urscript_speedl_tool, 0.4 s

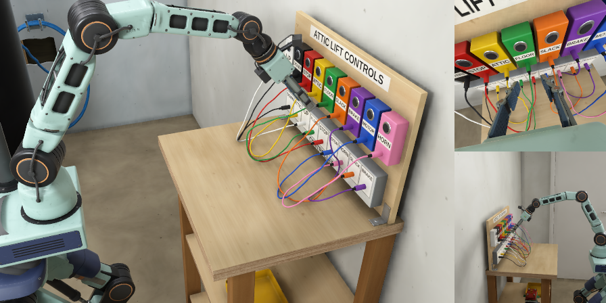R 206 593 1156, 59 78 21, 32 0 -95, 55. Base. Camera 823, 0 55 83, 100 0 0

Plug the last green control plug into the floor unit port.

speedl(in_tool([-0.113, -0.001, -0.200, 0.00, 0.10, 0.00]), a=5)
rq_move(152)
set_base([0.000, 0.000, 0.000])
